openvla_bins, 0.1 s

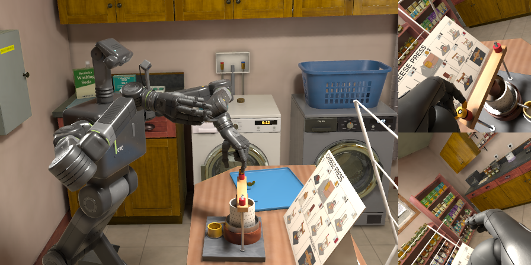R 13 -81 1322, 98 6 19, 17 28 -95, 96, tips 15 -12 123, 21 106 124, 4 106 125, -13 107 122, -28 104 102. L 124 120 1606, -1 96 28, -75 -19 63, 34, tips 15 -14 124, 15 -82 125, 6 -43 74, -10 -40 66, -22 -39 59. Base. Camera 874, -3 -95 -32

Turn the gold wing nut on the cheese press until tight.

128 128 128 128 128 128 255 128 128 128 128 128 128 128 128 128 128 128 128 128 128 128 125 128 129 128 125 127 87 128 128 128 128 128 128 128 128 128 128 128 128 128 128 128 128 128 128
